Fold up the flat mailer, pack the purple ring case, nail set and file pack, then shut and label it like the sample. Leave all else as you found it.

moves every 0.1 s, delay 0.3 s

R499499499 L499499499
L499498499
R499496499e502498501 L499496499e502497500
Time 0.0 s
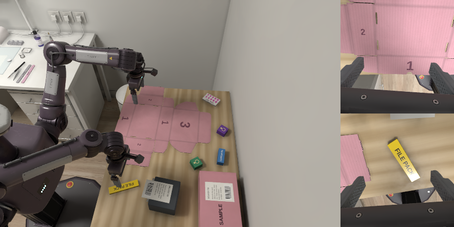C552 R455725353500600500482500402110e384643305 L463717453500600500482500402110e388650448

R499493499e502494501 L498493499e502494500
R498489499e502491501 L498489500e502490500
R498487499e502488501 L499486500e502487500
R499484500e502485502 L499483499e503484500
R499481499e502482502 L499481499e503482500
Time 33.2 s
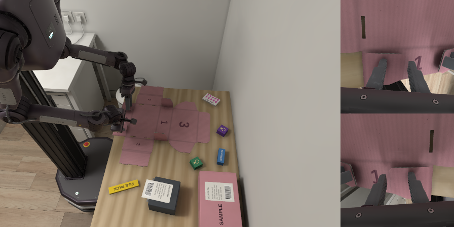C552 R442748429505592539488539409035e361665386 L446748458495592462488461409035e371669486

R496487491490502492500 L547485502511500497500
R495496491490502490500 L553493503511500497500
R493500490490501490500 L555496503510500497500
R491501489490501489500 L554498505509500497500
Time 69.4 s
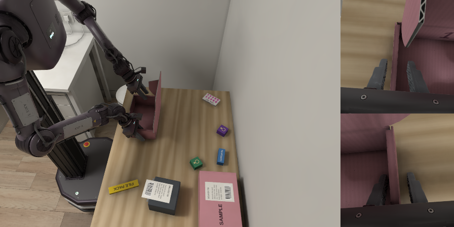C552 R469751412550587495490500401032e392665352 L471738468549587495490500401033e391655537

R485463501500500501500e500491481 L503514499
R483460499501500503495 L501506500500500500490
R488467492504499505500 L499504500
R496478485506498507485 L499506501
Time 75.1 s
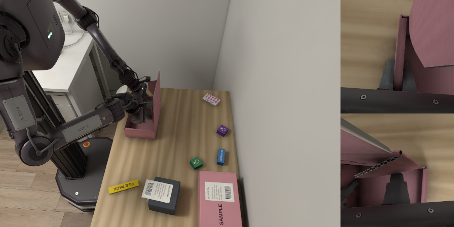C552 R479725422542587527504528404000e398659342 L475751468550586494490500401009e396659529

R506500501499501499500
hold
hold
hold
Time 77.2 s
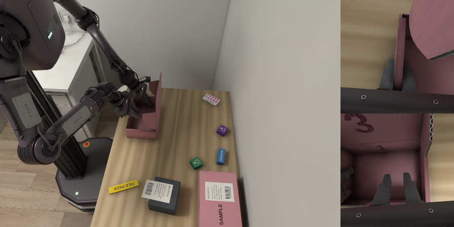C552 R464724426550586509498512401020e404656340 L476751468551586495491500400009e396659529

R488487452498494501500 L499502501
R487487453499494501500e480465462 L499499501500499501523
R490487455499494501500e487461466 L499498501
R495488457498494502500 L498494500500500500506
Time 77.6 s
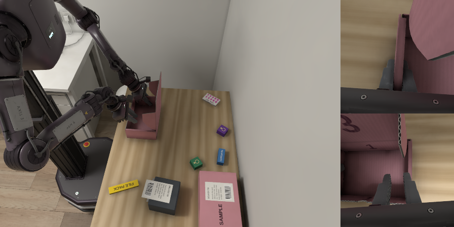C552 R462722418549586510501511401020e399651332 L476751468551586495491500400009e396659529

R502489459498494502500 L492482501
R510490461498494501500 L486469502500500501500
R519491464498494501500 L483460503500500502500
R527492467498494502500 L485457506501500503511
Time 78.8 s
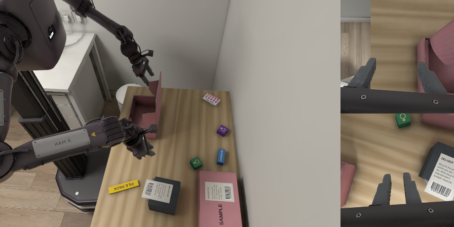C552 R487709366539591516529504404020e400623312 L478722488543590493482501402070e388649544

R539492471498494501500 L527478538501506502500
R535493474498494501500 L528476535501506502503
R521495484 L530474534501506502500
L531474533501506502503
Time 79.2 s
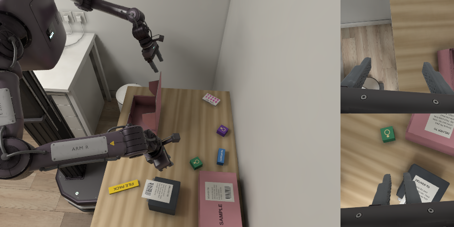C552 R504705353536592517538502408020e409627316 L489713506539592490473500404086e393644548

L530473532501506502500
L527474528500505502500
L517484517500503501500
hold
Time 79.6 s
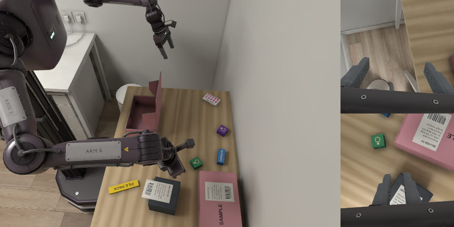C552 R512704348534592517542502409020e416628320 L503702521535593487464501407092e404639549

L499500500
hold
L498499500
hold
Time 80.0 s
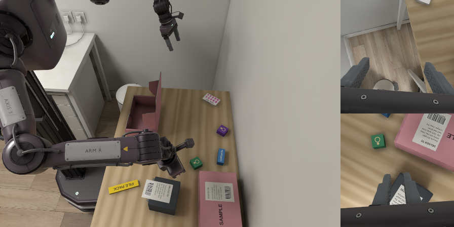C552 R512704348534592517542501409020e416628320 L509696527533593486460500408092e413635548

L498500501
R498499499
R497499499 L498499501
hold
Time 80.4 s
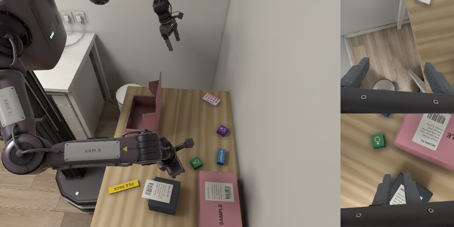C552 R512704347535592517542501409020e416628320 L509696527533593486460500408092e413635548

hold
hold
B501499503
B504499514
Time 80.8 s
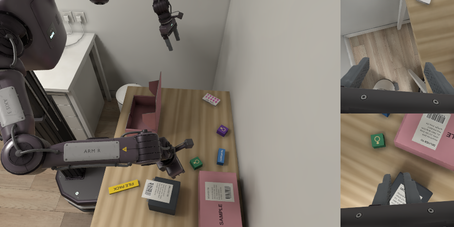C552 R512704347535592517542501409020e416628319 L509696527533593486461500408092e412635548

B509499530
B514499546
B518498558
B521498565
B521498566
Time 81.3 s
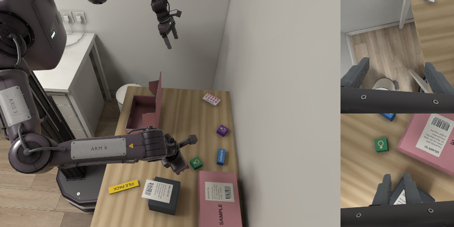C552 R515704351534592518544501410020e423628321 L507696531534593487463500407092e409635550

L498499500500500500500 B520498564
B517499557
B514499546
B510499532
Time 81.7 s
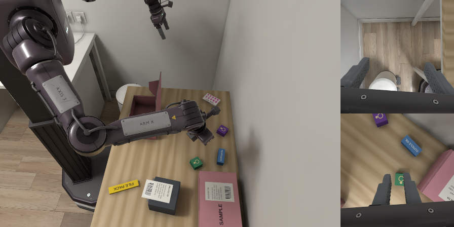C552 R540704384529592525562502421020e452628335 L495696559535593494483500401092e396635556

B505499516
hold
hold
hold
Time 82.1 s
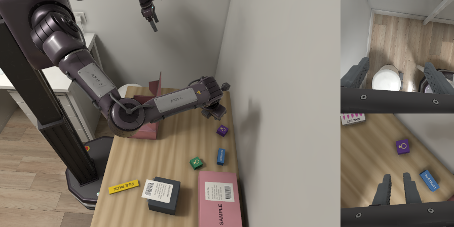C552 R551704410526592529573501431020e472628348 L481696576536593499498500400092e384635559

hold
hold
hold
hold
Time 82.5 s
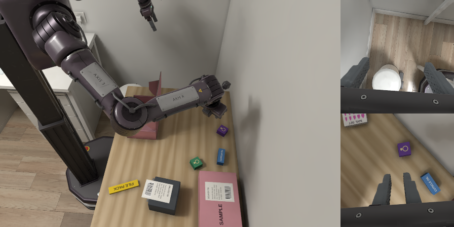C552 R551704410525592529573501432020e473628348 L480696576536593500498500400092e384635559

hold
hold
R498500500 L499500499
R499504500e502506504 L499504500e504505499
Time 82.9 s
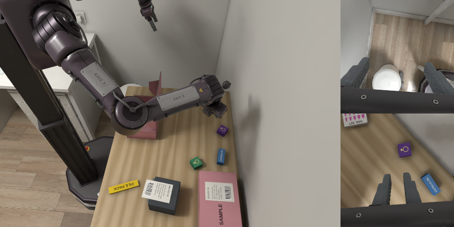C552 R552704411525592529573501432020e473628349 L481696577536593499498500400092e384635559

R499510500e502512503 L499510500e504511499
R499516500e502518503 L499516499e503517500
R499520500e502522503 L499521499e503520500
R499525499e501524504 L499525500e503523499
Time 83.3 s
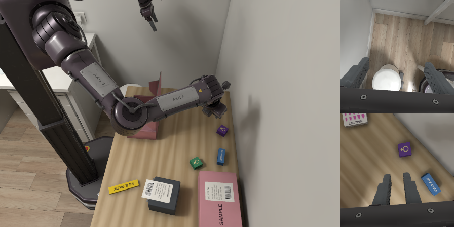C552 R552704411525592529573501432020e473629349 L481697576536593500498500400092e384635559

R499524499e501524504 L498524500e503522498
R498520500e502521503 L498519499e503520499
R498517500e502520503 L499517499e503519500
R499518500e502521503 L499518500e504519500
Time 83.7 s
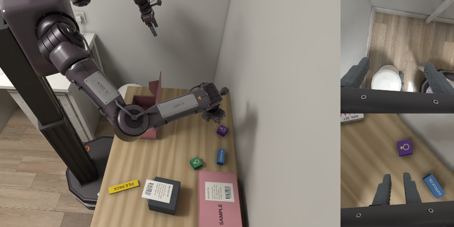C552 R552713411525592529573501432020e473637349 L481705577536593500498500400092e384644558

R499519500e502521503 L499520500e503520499
R499519500e502521503 L499519500e503520499
R499518500e502521503 L499518499e503520499
R499518499e502521503 L498519499e503520499
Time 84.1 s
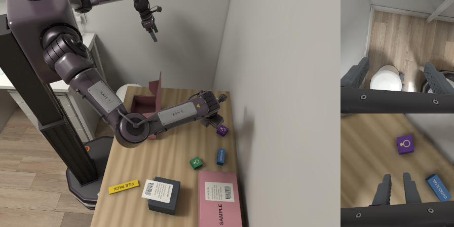C552 R552724411525592529573501432020e473646349 L481716577536593500498500400092e384653558

R498518499e502521503 L498519499e503520499
R498519500e502521503 L499518500e503519500
R499518500e502521503 L499517500e504519500
R499514500e502519502 L499515500e503519500
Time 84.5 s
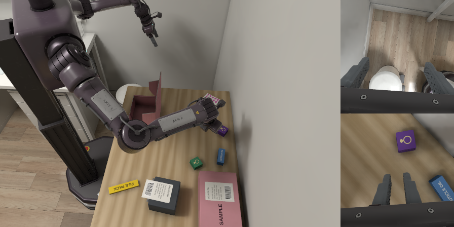C552 R552732411525592529573501432020e473655349 L481725577536593500498500400092e384662558

R499509499e502515501 L499510499e503515500
R499503499
hold
hold
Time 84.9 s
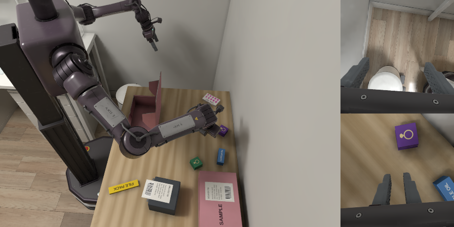C552 R552740411525592529573501432020e473664349 L481732577536593500498500400092e384670558

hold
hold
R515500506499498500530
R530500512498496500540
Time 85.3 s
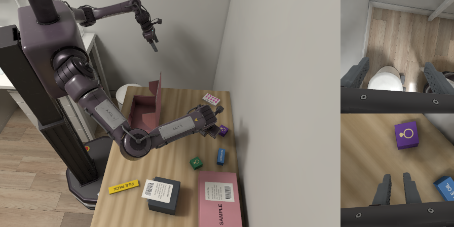C552 R552741411525592529573501432020e473665349 L481733577536593500498500400092e384672559

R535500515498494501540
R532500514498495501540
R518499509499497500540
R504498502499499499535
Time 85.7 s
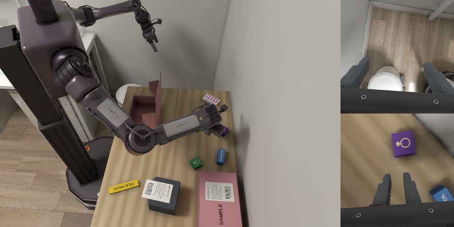C552 R558741413524593529575501434020e478666356 L480733576536593500498500400092e384672559

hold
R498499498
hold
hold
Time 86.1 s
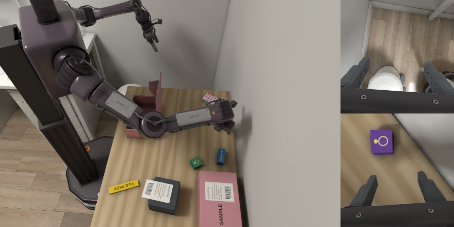C552 R568742418522594528579500438068e485665367 L481734577536593499498500400092e384672559

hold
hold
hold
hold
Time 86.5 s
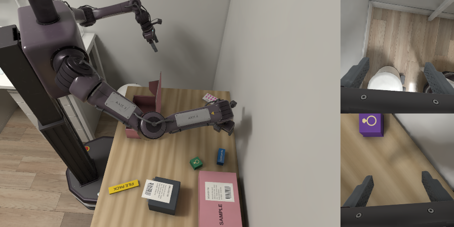C552 R567742417522593528579500438081e485665367 L481734577536593499498500400092e384672559

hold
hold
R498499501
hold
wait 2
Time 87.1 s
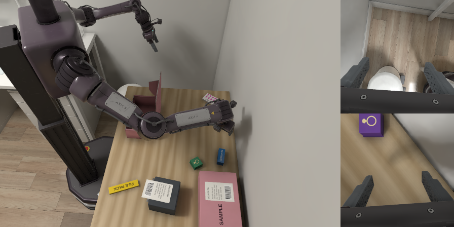C552 R567742417522593528578500438081e485665367 L481734577536593500498500400092e384672559

R501498520506503495500
R504498541512506491500
R503498548513506489500
R504496545512506489500
R502497527508504493500
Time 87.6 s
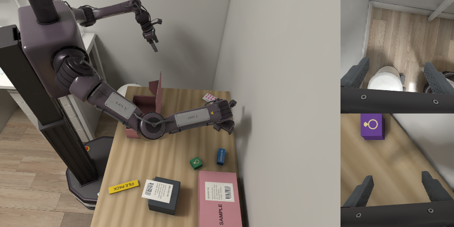C552 R568741421526592531577500437081e484667366 L481734576536593500498500400092e384672559

hold
R499499500
hold
R499500500500499500495
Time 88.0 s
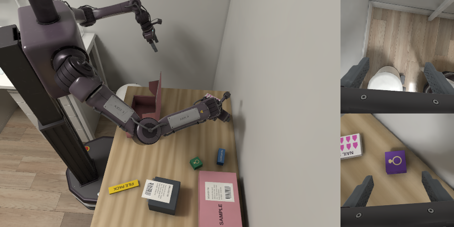C552 R569741439540581542572500430081e480673367 L481734577536593499498500400092e384672559

R503506505500498500500
R507512510500498500489
R509516511
R509518510500499500482
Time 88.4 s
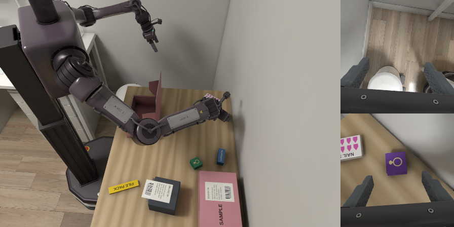C552 R570741439540581543572500431081e480674367 L481734577536593500498500400092e384672559

R508518509
R507516508
R504509505
hold
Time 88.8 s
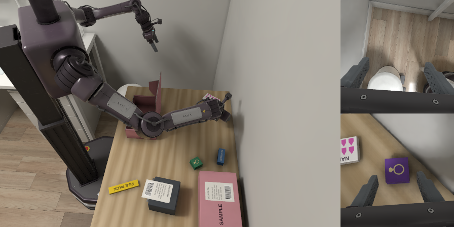C552 R574748444539581544574501433063e483674376 L481734577536593499498500400092e384672559

hold
R498499498500501499488
hold
R499499499500500500500
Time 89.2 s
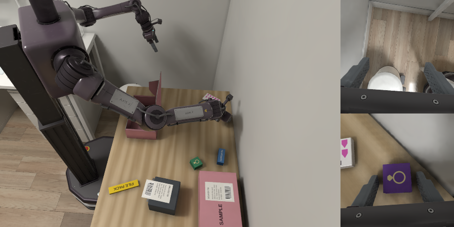C552 R576753447539581544574501433063e484674383 L481734577536593499498500400092e384672559

hold
hold
hold
R499499499500500500488
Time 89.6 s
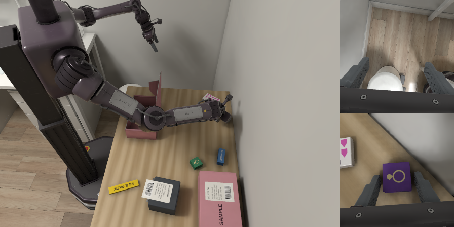C552 R576753446540581543574500432051e484675382 L481734577536593499498500400092e384672559

R499499499
R498500500500500500494
hold
hold
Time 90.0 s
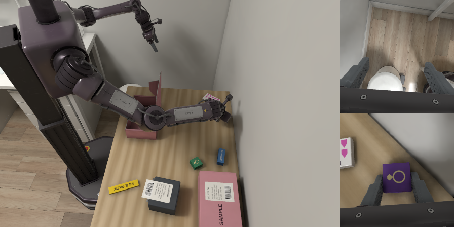C552 R576753446540581543574500432043e484675382 L481734577536593499498500400092e384672559

hold
R498488499
R497475498
R491467495
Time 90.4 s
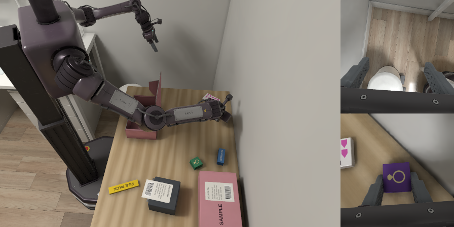C552 R576753446540581543574500432042e484675382 L481734577536593499498500400092e384672559

R483465492
R478463489
R475462488e493491469
R473462488
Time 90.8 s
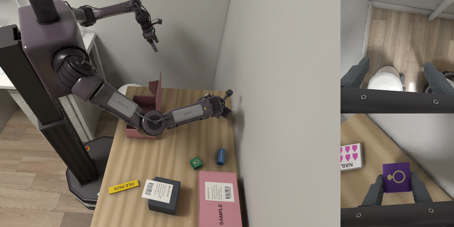C552 R573742445540581543574500432042e483674376 L481734577536593499498500400092e384672559

R474465488
R483478492
hold
hold
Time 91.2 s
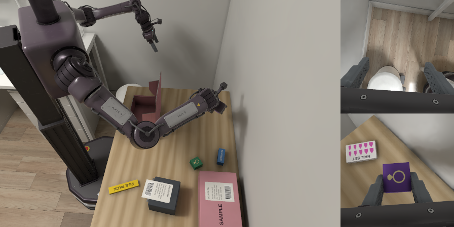C552 R564728441540581543573500432042e479670361 L481734577536593499498500400092e384672559

hold
hold
hold
B500500497
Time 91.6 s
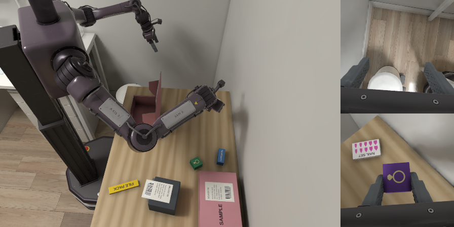C552 R560722439540581543574500432042e478669357 L481734577536593499498500400092e384672559

B501499488
B502497475
B503496463
B505495452
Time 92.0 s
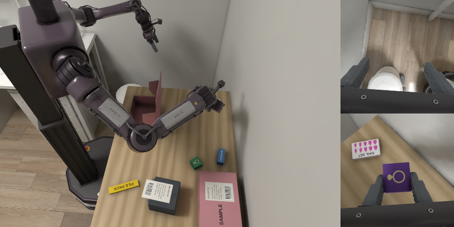C552 R560722438540581543573500432042e477669357 L481734576536593499498500400092e384672559

B506493443
B506492435
R499499499 B505492430
B506492427
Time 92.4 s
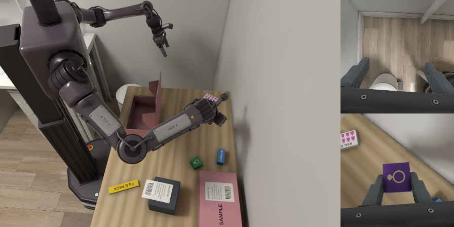C552 R561722414545581538564500423042e470669346 L501734562535593495485500401092e399672557

B506492426
B506492427
B506492431
B505493438
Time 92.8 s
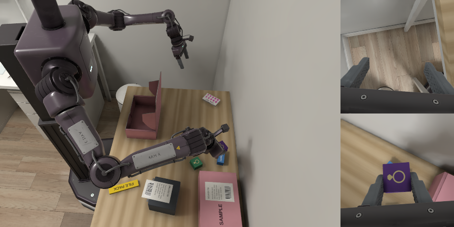C552 R556722374552581527546500411042e453669328 L529734530533593487464500407092e428672549

B504494446
B504495456
B503497467
B502498479
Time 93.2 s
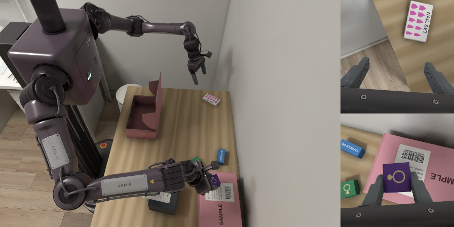C552 R545722341556581517529500404042e432669313 L547734500530593481448500415092e454672534

hold
hold
hold
hold
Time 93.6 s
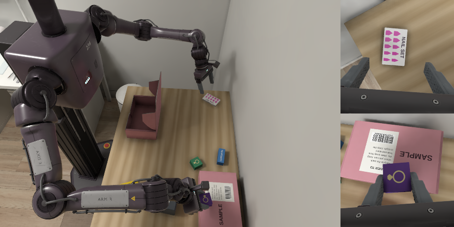C552 R535722323558581511518500402042e420669308 L554734481528593478438500421092e466672525

hold
hold
L504510497
L509521496
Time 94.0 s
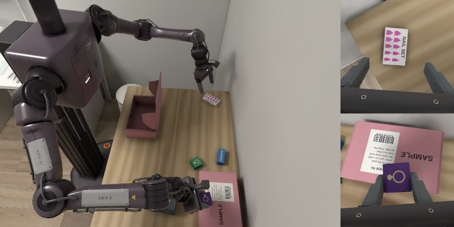C552 R535722324558581511518500402042e420669308 L554734482528593478439500421092e466672525

L510525495
L510522495
L505513497
hold
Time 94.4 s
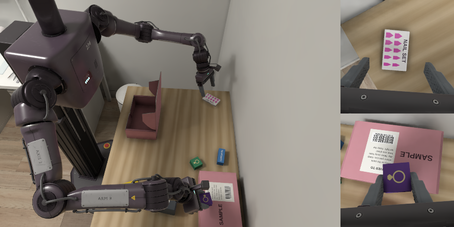C552 R535722323558581511518500402042e420669308 L557740480528593478439500421092e468673523

hold
hold
hold
hold
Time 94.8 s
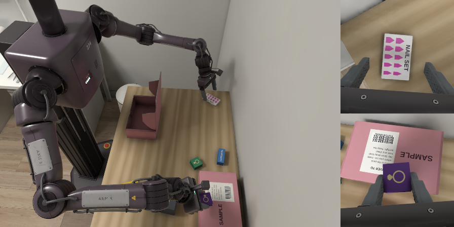C552 R535722323558581511518500402042e420669308 L560745479528593478439500421092e469675519

hold
hold
L499499501
L499499501
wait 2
L501507498500501499491
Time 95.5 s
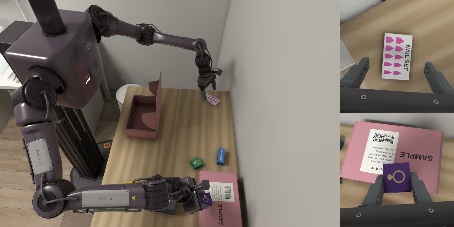C552 R535722323558581511518500402042e420669308 L560745479528593478439500421092e469675519

L503516496500501499481
L504519495500501500500
L504516496
L502509498
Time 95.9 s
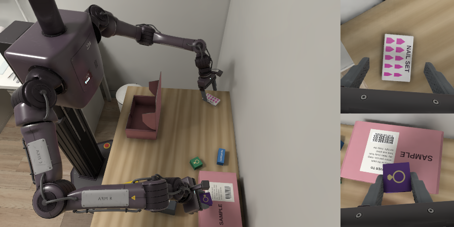C552 R535722323558581511518500402042e420669308 L560747479529593478438500422092e469675519

hold
hold
L498499500500500500489
hold
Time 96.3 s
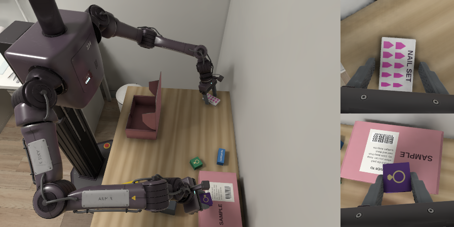C552 R535722323558581511518500402042e420669308 L562753477528593478437500422073e471676515

L499500500500500500489
hold
hold
hold
